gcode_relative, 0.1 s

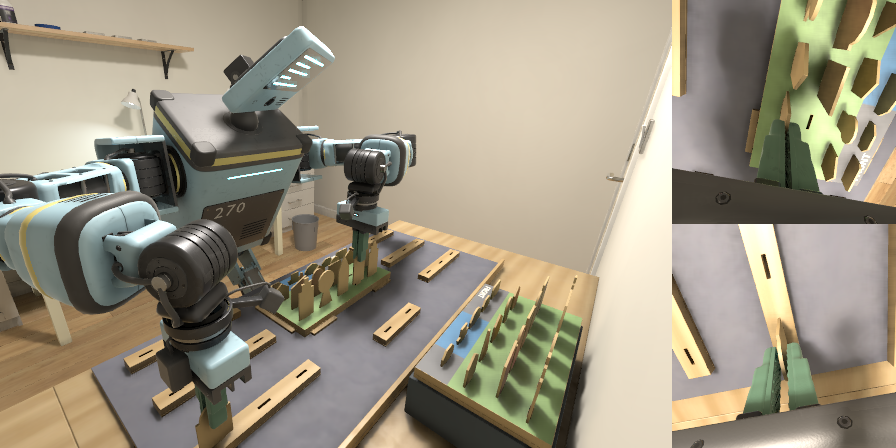R 586 -375 78, 0 0 -100, 100 1 0, 8. L 483 54 104, 0 0 -100, -100 -1 0, 2. Base. Camera 885 -500 444, -61 71 -36, 75 66 3

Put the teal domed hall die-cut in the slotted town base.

T1 G91 G1 X0.0 Y0.0 Z0.0 A0.0 B0.0 C0.0 S0.0
T2 G91 G1 X0.0 Y0.1 Z-2.3 A0.0 B0.0 C0.0 S0.0
